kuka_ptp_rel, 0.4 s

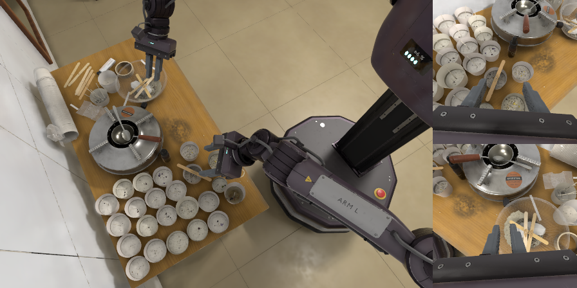R joints 79 79 -103 77 -38 22 -121, 533 -492 110, 44 31 -84, 58 -81 0, 17. L joints 62 9 -91 83 -32 -39 -88, 530 -167 99, 51 -44 -74, -65 -76 0, 64. Torso joints 588. Camera 643 81 849, -20 -34 -92, -86 52 -1

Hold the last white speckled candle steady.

R: PTP_REL {A1 6.14, A2 -6.52, A3 -5.99, A4 -1.81, A5 -4.03, A6 7.15, A7 -10.65}
L: PTP_REL {A1 -0.10, A2 0.14, A3 -0.42, A4 -0.74, A5 0.84, A6 0.72, A7 -0.63}
SET_torso({t1 0.9})
